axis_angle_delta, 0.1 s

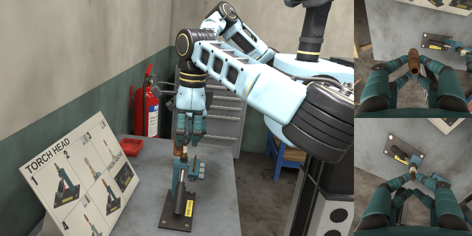R 375 21 236, 0 -1 -100, 38 -92 1, 5, tips 18 -10 131, 19 11 131, -19 7 129, -19 -8 129. L 400 237 325, 1 0 -100, 0 -100 0, 16, tips 19 17 130, 19 -15 130, -19 -5 130, -19 5 130. Base. Camera 435 858 602, -1 -94 -34, -100 -1 7

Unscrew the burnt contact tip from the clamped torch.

right position: 0.7 -0.9 0.1; rotation: 0.00 0.00 1.00 34.6; gripper: 0.0; thumb: 0.0 1.4 -0.7; index: 0.0 -2.0 -1.0; middle: 0.0 -1.5 -0.8; ring: 0.0 1.4 -0.7
left position: 0.0 -0.1 0.0; gripper: 0.1; thumb: -0.1 -2.8 -1.4; index: 0.2 4.2 -3.3; middle: 0.0 4.0 -3.7; ring: 0.0 -4.0 -3.7
base: 0.0 0.0 0.0
